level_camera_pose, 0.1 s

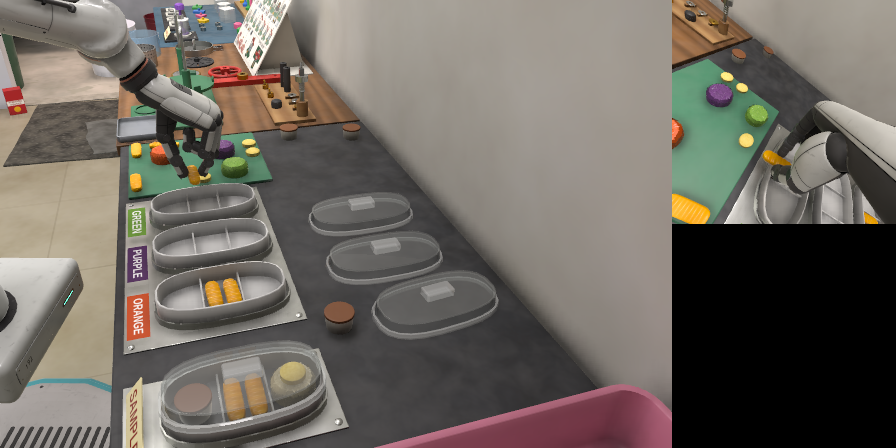R -268 491 971, -7 100 -1, 95 7 32, 5, tips 21 48 177, 23 85 178, 10 63 92, -14 60 81, -31 59 74. Base. Camera 563, 1 54 84, 100 -1 0
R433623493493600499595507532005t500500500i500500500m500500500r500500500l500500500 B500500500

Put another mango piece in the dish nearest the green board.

R436625483491600498595509530000t501507498i501494499l501500500
